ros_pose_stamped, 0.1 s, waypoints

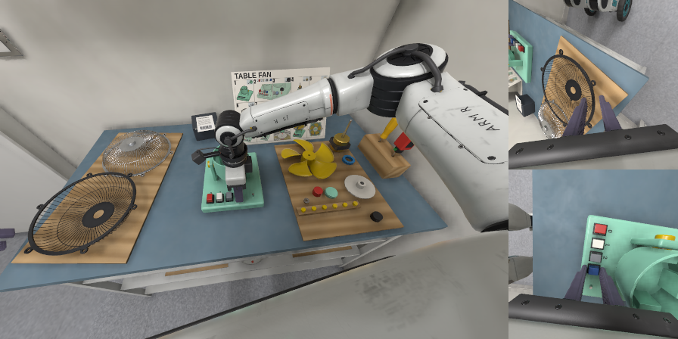R 448 -52 55, 0 0 -100, 99 -16 0, 31. L 446 549 98, 27 -47 -84, -41 73 -54, 29. Base. Head -15 50. Camera 145 -20 534, 62 -17 -76, -27 -96 0
right_pose: {position: {x: 0.4481, y: -0.0524, z: 0.0548}, orientation: {x: 0.761, y: 0.649, z: -0.002, w: 0.001}}
right_gripper: {position: 0.0307}
left_pose: {position: {x: 0.4462, y: 0.5490, z: 0.0984}, orientation: {x: -0.244, y: 0.927, z: -0.274, w: 0.073}}
left_gripper: {position: 0.0295}
base: {forward: 0.0000, left: 0.0000, turn_left: 0.000}
head: {pan: -0.270, tilt: 0.869}

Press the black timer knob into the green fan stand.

right_pose: {position: {x: 0.4198, y: -0.1172, z: 0.0748}, orientation: {x: 0.761, y: 0.649, z: 0.000, w: 0.001}}
right_gripper: {position: 0.0387}
left_pose: {position: {x: 0.4466, y: 0.5491, z: 0.0986}, orientation: {x: -0.241, y: 0.929, z: -0.273, w: 0.073}}
base: {forward: 0.0002, left: 0.0000, turn_left: -0.001}
head: {pan: -0.268, tilt: 0.868}
